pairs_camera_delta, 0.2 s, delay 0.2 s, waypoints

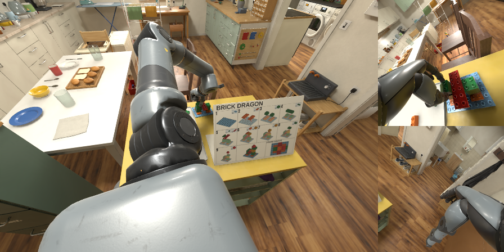R 547 69 193, 0 66 75, 95 -25 21, 96, tips 17 -13 122, 29 106 123, 6 107 125, -18 107 121. L 58 -145 884, 0 66 75, 53 64 -56, 13, tips 17 -26 123, 25 -66 124, 6 -45 64, -14 -43 56. Base. Head 71 49. Camera 1511, 0 -66 -75

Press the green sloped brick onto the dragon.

R: position x=+0 y=+0 z=-1 rotation rx=+0.0 ry=-0.1 rz=+0.1 thumb thumb_x=+0 thumb_y=+0 thumb_z=+0 index index_x=+0 index_y=+0 index_z=+0 middle middle_x=+0 middle_y=+0 middle_z=+0 ring ring_x=+0 ring_y=+0 ring_z=+0 | L: position x=+0 y=+5 z=+5 rotation rx=+0.0 ry=+0.6 rz=+0.6 grip=-13 thumb thumb_x=+6 thumb_y=-28 thumb_z=-10 index index_x=-2 index_y=+27 index_z=-11 middle middle_x=+0 middle_y=+0 middle_z=+0 ring ring_x=+0 ring_y=+0 ring_z=+0 | base forward=+1 left=+0 turn_left=+0.0
